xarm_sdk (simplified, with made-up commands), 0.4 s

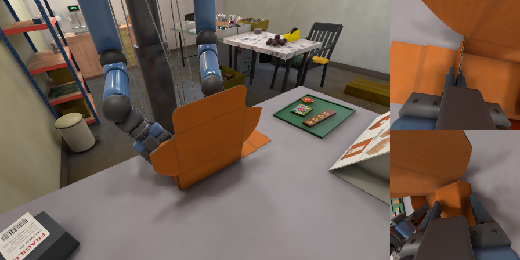R 505 -183 79, 47 43 -77, 0 -87 -48, 70. L 497 37 21, 47 0 -88, 1 -100 0, 6. Base. Camera 891 -288 495, -71 34 -61, 49 87 -9
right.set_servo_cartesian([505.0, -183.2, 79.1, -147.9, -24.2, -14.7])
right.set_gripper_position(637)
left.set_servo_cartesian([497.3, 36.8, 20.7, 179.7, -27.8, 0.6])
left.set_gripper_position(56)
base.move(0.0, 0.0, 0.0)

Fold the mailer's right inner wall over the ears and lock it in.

right.set_servo_cartesian([506.2, -178.6, 68.6, -153.5, -25.5, -12.2])
right.set_gripper_position(494)
left.set_servo_cartesian([496.0, 37.3, 11.5, 180.5, -28.0, 0.5])
left.set_gripper_position(33)
base.move(0.0, -0.2, 0.0)
